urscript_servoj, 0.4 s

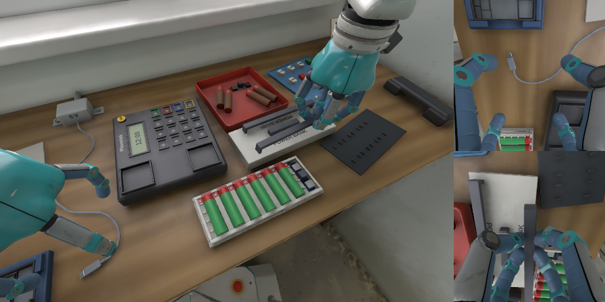R joints 67 50 -89 111 71 -69 -81, 382 -196 71, 1 0 -100, -93 37 -1, 12, tips 0 -12 122, 13 0 121, 0 13 122, -13 0 121. L joints 43 44 -75 136 -130 96 159, 233 165 74, 0 1 -100, 46 89 1, 91, tips 0 52 123, 52 0 123, 0 -52 123, -52 0 123. Torso joints 507. Base. Head -7 53. Camera 150 -9 312, 59 -7 -80, -12 -99 0
servoj([1.1765, 0.8787, -1.5552, 1.9355, 1.2369, -1.2071, -1.4066]) # right
rq_move(231) # right
set_thumb([0.000, -0.012, 0.122]) # right
set_index([0.013, 0.000, 0.121]) # right
set_middle([0.000, 0.013, 0.122]) # right
set_ring([-0.013, 0.000, 0.121]) # right
servoj([0.7483, 0.7604, -1.3114, 2.3696, -2.2613, 1.6698, 2.7679]) # left
rq_move(72) # left
set_thumb([0.000, 0.052, 0.123]) # left
set_index([0.052, 0.000, 0.123]) # left
set_middle([0.000, -0.052, 0.123]) # left
set_ring([-0.052, 0.000, 0.123]) # left
set_torso([0.507])
set_base([0.000, 0.000, 0.0000])
set_head([-0.1188, 0.9306])

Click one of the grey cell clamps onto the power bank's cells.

servoj([1.1719, 0.7510, -1.5591, 2.1257, 1.1362, -1.3245, -1.0480]) # right
rq_move(255) # right
set_thumb([0.000, 0.010, 0.105]) # right
set_index([-0.019, 0.000, 0.096]) # right
set_middle([0.000, -0.020, 0.095]) # right
set_ring([0.019, 0.000, 0.096]) # right
rq_move(71) # left
set_thumb([0.000, 0.053, 0.123]) # left
set_middle([0.000, -0.053, 0.123]) # left
